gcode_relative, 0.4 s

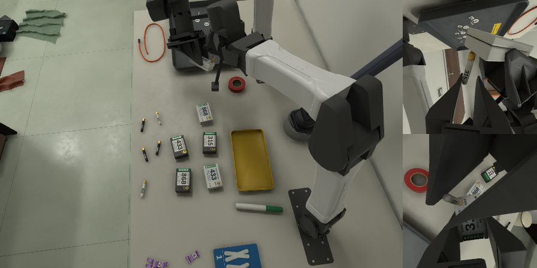R 296 -209 942, -10 68 -73, 49 67 56, 44. L 258 -233 980, -5 -89 -46, 93 -21 30, 25. Camera 355 299 1477, -3 -42 -90, -99 12 -2

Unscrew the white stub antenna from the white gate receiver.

T1 G91 G1 X-3.6 Y-1.7 Z-1.7 A-1.1 B-0.1 C1.6 S34.2
T2 G91 G1 X-7.9 Y5.5 Z-7.2 A2.2 B1.8 C-3.4 S0.0
